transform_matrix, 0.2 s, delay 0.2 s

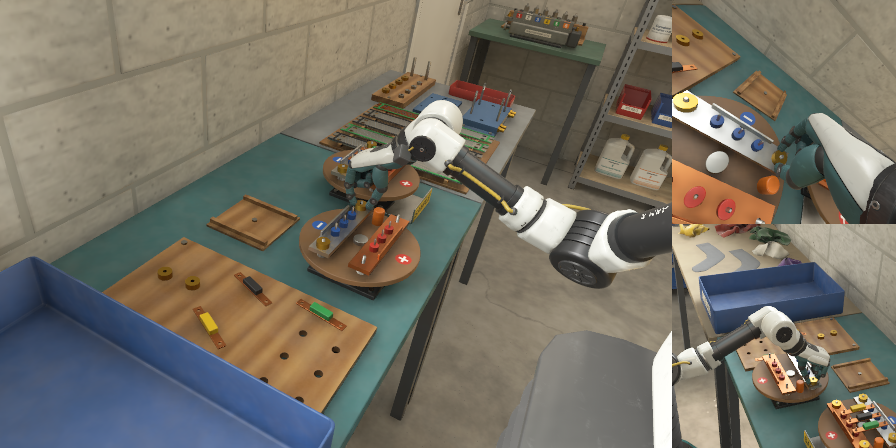R 519 -424 83, 2 0 -100, 100 -3 2, 7, tips 11 31 124, 18 62 126, 6 45 63, -11 43 56, -22 42 51. Base. Camera 226 375 598, 33 -76 -56, -88 -46 12
matrix: 0.030 0.999 0.023 0.519 1.000 -0.030 0.004 -0.424 0.005 0.023 -1.000 0.083; gripper: 0.007; thumb: 0.011 0.031 0.124; index: 0.018 0.062 0.126; middle: 0.006 0.045 0.063; ring: -0.011 0.043 0.056; little: -0.022 0.042 0.051
base: 0.000 0.000 0.000

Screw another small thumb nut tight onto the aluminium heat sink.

matrix: 0.036 0.999 0.022 0.519 0.999 -0.036 0.004 -0.423 0.004 0.022 -1.000 0.089; gripper: 0.013; thumb: 0.011 0.027 0.124; index: 0.018 0.066 0.126; middle: 0.006 0.044 0.063; ring: -0.011 0.043 0.055; little: -0.022 0.041 0.051
